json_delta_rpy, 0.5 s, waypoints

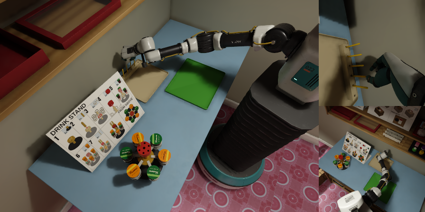R 358 -821 926, -22 -44 -87, 80 -59 10, 7, tips 15 31 124, 15 63 125, 7 44 74, -10 41 66, -21 39 60. Base. Camera 819 -67 1745, -37 -38 -84, -72 69 0

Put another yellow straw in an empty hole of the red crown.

{"arm": {"position": {"x": -9.1, "y": 2.9, "z": -24.0}, "rotation": {"roll": 0.5, "pitch": -0.3, "yaw": 0.0}, "thumb": {"thumb_x": 0.0, "thumb_y": -0.4, "thumb_z": 0.0}, "index": {"index_x": 0.0, "index_y": 0.4, "index_z": 0.4}, "middle": {"middle_x": 0.0, "middle_y": 0.0, "middle_z": 0.1}, "ring": {"ring_x": 0.0, "ring_y": 0.0, "ring_z": -0.2}, "little": {"little_x": 0.4, "little_y": 0.1, "little_z": -0.7}}, "base": {"forward": -0.1, "left": -0.1, "turn_left": 0.0}}
